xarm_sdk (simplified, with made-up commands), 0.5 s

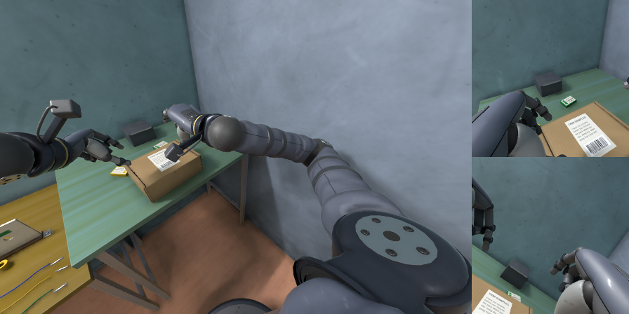R 557 -117 202, 65 16 -74, 72 17 67, 45, tips 15 6 124, 15 88 125, 6 43 74, -10 40 66, -21 39 59. L 568 29 175, 19 -54 -82, -98 -10 -16, 36, tips 15 -12 124, 15 -81 126, 6 -44 75, -10 -40 66, -21 -39 59. Base. Camera 121 -47 445, 64 -42 -65, -55 -83 0
right.set_servo_cartesian([556.6, -116.7, 202.0, 137.7, -0.1, 103.6])
right.set_gripper_position(400)
right.move_thumb(14.9, 5.6, 124.4)
right.move_index(14.9, 88.3, 125.4)
right.move_middle(6.1, 43.3, 73.9)
right.move_ring(-9.6, 40.0, 66.0)
right.move_little(-21.5, 38.6, 59.1)
left.set_servo_cartesian([568.2, 28.7, 175.0, -169.1, -33.3, -90.5])
left.set_gripper_position(319)
left.move_thumb(15.2, -11.6, 124.2)
left.move_index(15.5, -81.4, 125.8)
left.move_middle(6.4, -43.8, 74.7)
left.move_ring(-9.9, -40.2, 65.9)
left.move_little(-21.2, -38.9, 59.2)
base.move(0.0, 0.0, 0.0)

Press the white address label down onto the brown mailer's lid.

finish()
